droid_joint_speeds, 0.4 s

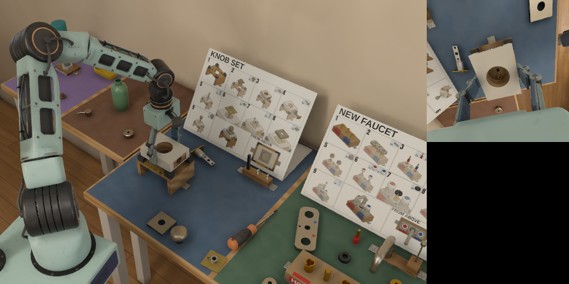R joints 139 -44 124 107 46 55 -113, 506 -1 911, 0 1 -100, -97 23 0, 89. Torso joints 356. Base. Camera -475 -615 1963, 68 31 -66, 42 -91 1

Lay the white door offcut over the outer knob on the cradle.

[-0.02, -0.08, -0.03, 0.00, 0.10, 0.00, -0.06, 0.43, 0.000, 0.000, 0.000, 0.000]
